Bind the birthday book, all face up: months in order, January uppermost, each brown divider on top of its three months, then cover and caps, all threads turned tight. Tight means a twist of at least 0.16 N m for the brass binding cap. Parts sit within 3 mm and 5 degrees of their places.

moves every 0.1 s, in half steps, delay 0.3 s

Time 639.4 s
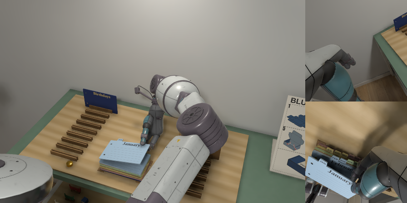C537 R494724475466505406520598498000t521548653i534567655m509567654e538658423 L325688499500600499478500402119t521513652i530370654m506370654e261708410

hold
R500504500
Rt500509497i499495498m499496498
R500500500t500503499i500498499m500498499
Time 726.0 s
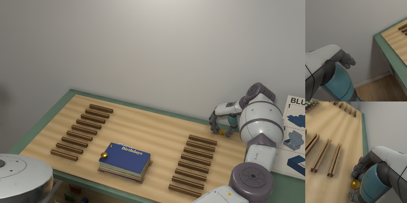C537 R578741512500600500418500558033t521531654i534584655m509585654e570688395 L325688499500600499478499402119t521513652i530370654m506370654e261708410

Rt500506500i500494500m500495500
Rt500503500i500497500m500495500
Rt501508498i499497499m500498499
Rt502518494i499493497m499494497
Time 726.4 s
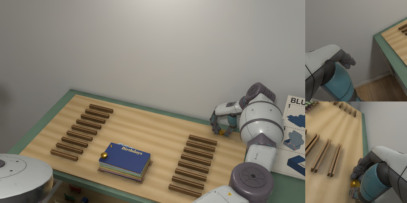C537 R578740512500600500418500558020t521537654i534577655m509579655e570688395 L325688499500600499478499402119t521513652i530370654m506370654e261708410

Rt503526491i498489496m499490495
Rt503525491i498488496m499489495
Rt503524492i498487496m499487495
hold
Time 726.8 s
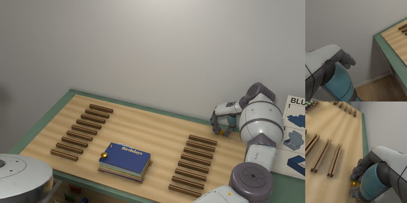C537 R578740512500600500418500557017t521539654i534575655m509577655e570688395 L325688499500600499478499402119t521513652i530370654m506370654e261708410

hold
hold
R496470500
R488440499
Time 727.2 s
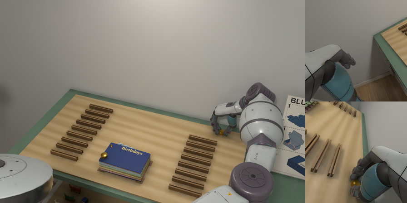C537 R578741512500600500418500558013t520541653i534574655m508576654e570688395 L325688499500600499478499402119t521513652i530370654m506370654e261708410

R465418491502498499500
R437418482e518464466
R420420478500496500500e516460462
R414430475
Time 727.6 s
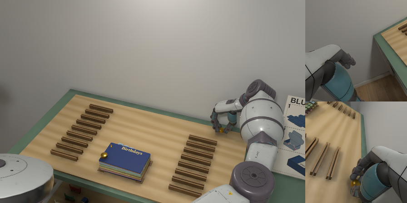C537 R577735512500600500418500558013t520541653i535574655m508576654e570686394 L325688499500600499478499402119t521513652i530370654m506370654e261708410

R404454475498496501500
R396476472499496503500
R390492470499494503500e513496475
R392498469501494502500e511494475
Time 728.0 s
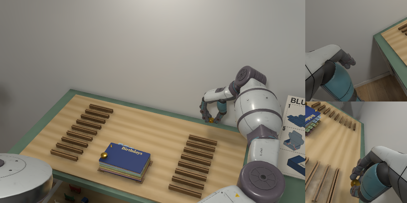C537 R561718508501600501417500556013t520541653i535574655m508576654e574679387 L325688499500600499478499402119t521513652i530370654m506370654e261707410

R389500471501494502500e506496489
R389500471499496503500e503496492
R389500471499496503500e501496497
R389500471499494503500t505523492i497487495e499494503
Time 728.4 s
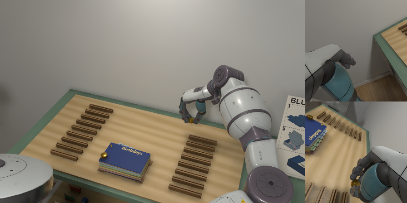C537 R539715502501600501415501553013t520541653i535574655m508576654e576678382 L325688499500600499478499402119t521513652i530370654m506370654e261708410

R390500470e495494509
R390500470501496502500e494494511
R389500471501494502500e490492517
R389500471e486490524
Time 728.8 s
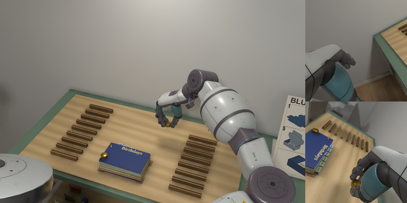C537 R515715496501600500413500550013t520541653i535574655m508576654e576676381 L325688499500600499478499402119t521513652i530370654m506370654e261708410

R389500471498494501500e485490526
R390502470e483490530
R396504472501496502500e478486534
R405510474501496502500e481492530
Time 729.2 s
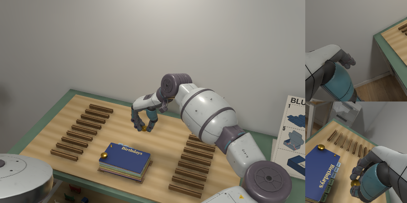C537 R492715489500600501412500547013t520541653i535574654m508576654e574674385 L325688499500600499479499402119t521513652i530370654m506370654e261708410

R428518481501496502500e482494528
R452524486
R477520493
R495514498
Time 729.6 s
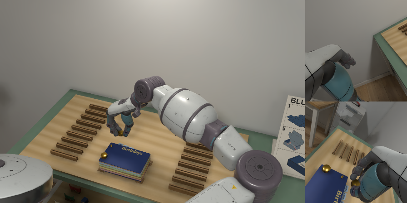C537 R470716483500600500410500544013t520541653i535574654m508576654e570671392 L325688499500600499478499402119t521513652i530370654m506370654e261708411

R500506500
R500504500
hold
Rt506524492i496487495
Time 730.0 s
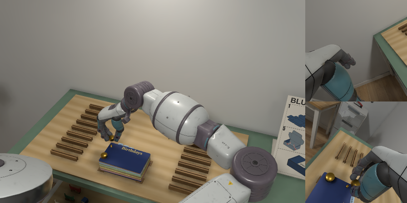C537 R463720482500600500410500543013t520541653i535574654m508576654e569672394 L325688499500600499478499402119t521513652i530370654m506370654e261708410

hold
hold
R499502498
R498504496
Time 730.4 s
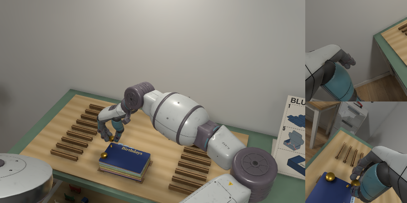C537 R463721482500600500410500543013t520541653i534574654m508576654e569672394 L325688499500600499478499402119t521513652i530370654m506370654e261708410

R499506492
R499508492
R499508492
R497508493
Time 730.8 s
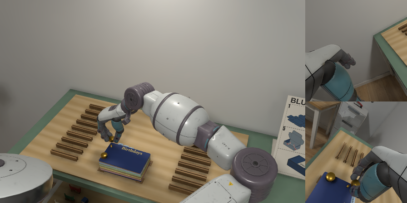C537 R463721481500600500410500543013t521541653i533575655m508575654e569673394 L325688499500600499478499402119t521513652i530370654m506370654e261708410

R497508493499498498500
R498510496
R499512498500500500500
R500512500
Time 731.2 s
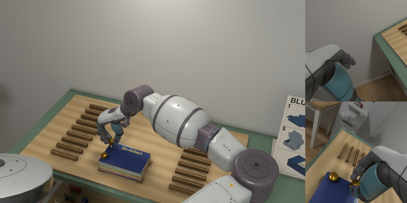C537 R462723479500600500410499543013t521541653i533575655m508575654e569673393 L325688499500600499478499402119t521513652i530370654m506370654e261708410

R500510500
R500510500t504524492i498486495m501490495
R500512500
hold
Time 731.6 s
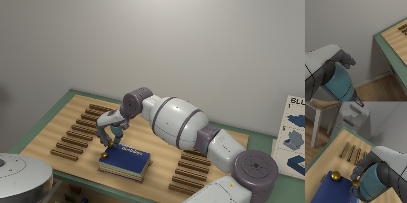C537 R462725479500600500410500543013t521541653i533575655m508575654e570674393 L325688499500600499478499402119t521513652i530370654m506370654e261708410

R500500500
hold
hold
hold
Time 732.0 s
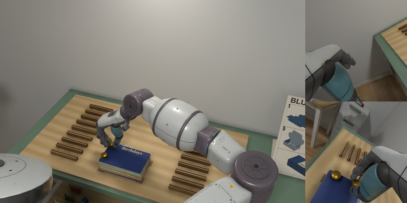C537 R462726479500600501410500543013t522541653i534574654m509576654e570675393 L325688499500600499478500402119t521513652i530370654m506370654e261708410

hold
hold
R501500497500528500500
R499500498500556500500t503524492
R499500498500570500500e507462477
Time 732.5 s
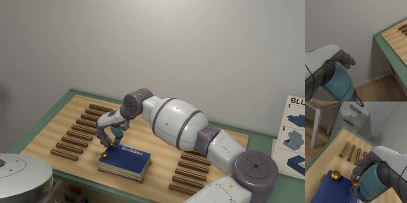C537 R462726479500600500410500543013t522541653i534574654m509576654e570675393 L325688499500600499478499402119t521513652i530370654m506370654e261708410

R500502500502572499500
R500502500502572499500e498492501
R500502500502574499500e491516519
R500502500500580500500
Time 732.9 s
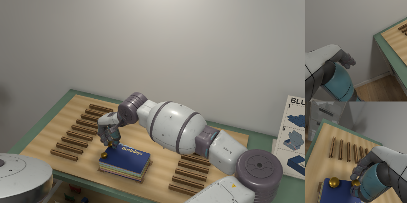C537 R462726479500600499432500574013t520541653i534574654m509577654e571670390 L325688499500600499478499402119t521513652i530370654m506370654e261707410

R500502500499584498500
R500502500501590497500e450466559
R501500502501598497500
R501500502501604497500e421462583
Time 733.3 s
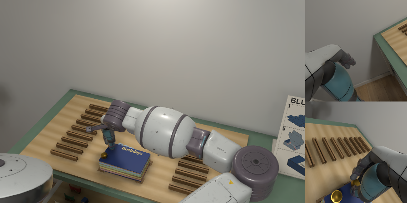C537 R462726479499600499481500598013t520541653i534574654m509577654e569670393 L325688499500600499479499402119t521513652i530370654m506370654e261708410

R501500502498606496500
R500500500498608496500e402452581
R498500501498608496500e395418564
R500500500498608496500e390402549
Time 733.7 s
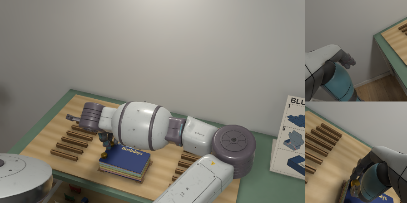C537 R461726479498600500550501586013t520541653i534574654m509576654e557664407 L325688499500600499479499402119t521513652i530370654m506370654e261708410

R500498500498608496500e394408536
R502498499499598498500t503514496i498492498m500493498e408422524
R503498501499570498500t500502500i500499500m500499500
R502498499499546498500t500499500i500501500m500501500e465482511
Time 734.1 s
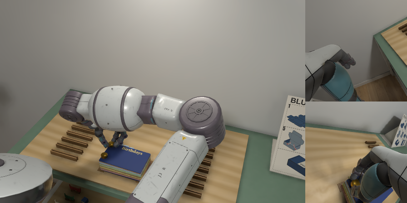C537 R461726479499600500597501525013t521541653i534574654m509576654e537649420 L325688499500600499479499402119t521513652i530370654m506370654e261707410

R502500499500534500500e474482505
R500500500500532500500t500500499i500501499m500501499
R498500501500534500500i500501500m500502500e467468499
R498502501498532501500t501498500i500504500m500504500e434422485
